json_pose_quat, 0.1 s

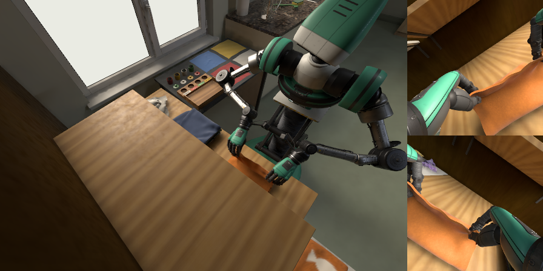R 505 -80 100, 29 16 -94, 95 8 31, 0, tips 16 38 125, 22 51 126, 6 51 124, -13 46 121, -27 49 109. L 508 113 99, 30 -17 -94, -95 8 -32, 0, tips 16 -39 125, 22 -54 127, 5 -50 125, -12 -42 119, -28 -49 109. Base. Camera 942 156 949, -39 -43 -81, -68 73 -6
{"right": {"position": [0.505, -0.080, 0.100], "rotation": [0.055, 0.658, 0.733, 0.161], "gripper": 0.000, "thumb": [0.016, 0.038, 0.125], "index": [0.022, 0.051, 0.126], "middle": [0.006, 0.051, 0.124], "ring": [-0.013, 0.046, 0.121], "little": [-0.027, 0.049, 0.109]}, "left": {"position": [0.508, 0.113, 0.099], "rotation": [0.057, -0.659, 0.732, -0.164], "gripper": 0.000, "thumb": [0.016, -0.039, 0.125], "index": [0.022, -0.054, 0.127], "middle": [0.005, -0.050, 0.125], "ring": [-0.012, -0.042, 0.119], "little": [-0.028, -0.049, 0.109]}, "base": [0.000, 0.000, 0.000]}

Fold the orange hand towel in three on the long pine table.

{"right": {"position": [0.503, -0.080, 0.102], "rotation": [0.056, 0.658, 0.733, 0.162], "thumb": [0.022, 0.085, 0.096], "index": [0.018, 0.024, 0.112], "middle": [0.005, 0.040, 0.119], "ring": [-0.013, 0.047, 0.121], "little": [-0.028, 0.050, 0.109]}, "left": {"position": [0.506, 0.113, 0.100], "rotation": [0.059, -0.659, 0.732, -0.166], "thumb": [0.022, -0.085, 0.097], "index": [0.018, -0.023, 0.111], "middle": [0.005, -0.038, 0.118]}}
